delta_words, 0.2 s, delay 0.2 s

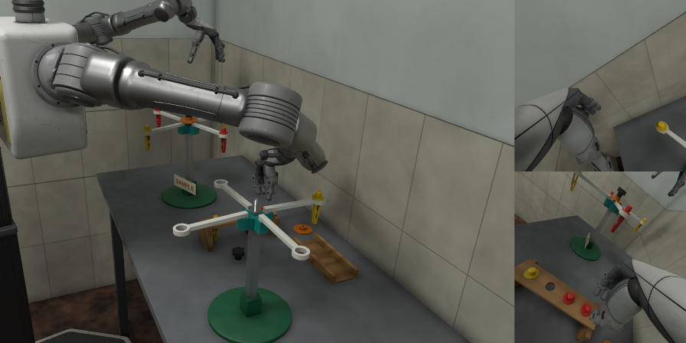R 51 571 1204, -1 100 -1, -45 0 89, 26, tips 15 30 134, 26 71 136, 7 71 135, -11 43 71. L -163 274 1640, 0 100 0, -80 0 -60, 104, tips 9 10 133, 25 -112 135, 7 -113 135, -11 -113 131. Base. Camera 705, 2 39 92, 100 -5 0

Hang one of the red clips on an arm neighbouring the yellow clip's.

R left 2 down 23 away 4 tipaway 0 open 1t500500500i500499500m500500500r500500500 L near 1 B500500500
